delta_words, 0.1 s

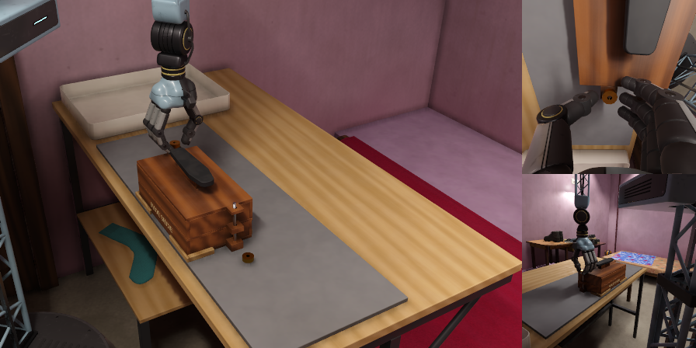R -215 741 1434, -3 100 -2, -85 -3 -52, 36, tips 0 -31 176, 30 28 178, 0 28 178, -30 29 178. Camera 891, 1 51 86, 100 -2 0

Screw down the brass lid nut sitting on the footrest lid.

R right 0 tipaway 0 close 7t500505500i500495500m500496500r500496500
